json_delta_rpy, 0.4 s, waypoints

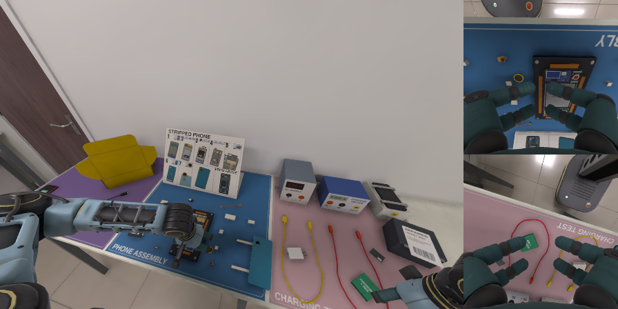R 299 -339 131, 0 0 -100, -32 95 0, 35, tips 19 -26 110, 19 26 110, -19 26 111, -19 -26 110. L 347 210 55, 17 1 -98, -2 100 0, 13, tips 19 14 110, 19 -15 109, -19 -14 109, -19 14 109. Base. Camera 136 22 646, 77 20 -61, 25 -97 0

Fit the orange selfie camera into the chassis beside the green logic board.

{"right": {"position": {"x": 0.5, "y": -0.7, "z": -0.4}, "thumb": {"thumb_x": 0.0, "thumb_y": -0.3, "thumb_z": 0.1}, "index": {"index_x": 0.0, "index_y": -0.7, "index_z": 0.5}, "middle": {"middle_x": 0.0, "middle_y": -0.2, "middle_z": -0.1}, "ring": {"ring_x": 0.0, "ring_y": 0.7, "ring_z": 0.5}}, "left": {"position": {"x": -14.6, "y": -68.7, "z": -12.4}, "rotation": {"roll": -0.1, "pitch": 0.0, "yaw": -0.1}, "thumb": {"thumb_x": 0.0, "thumb_y": 0.2, "thumb_z": 0.1}, "index": {"index_x": 0.0, "index_y": -0.1, "index_z": -0.1}, "middle": {"middle_x": 0.0, "middle_y": -0.3, "middle_z": 0.2}, "ring": {"ring_x": 0.0, "ring_y": 0.3, "ring_z": -0.2}}, "base": {"forward": -0.2, "left": 0.0, "turn_left": 0.0}}
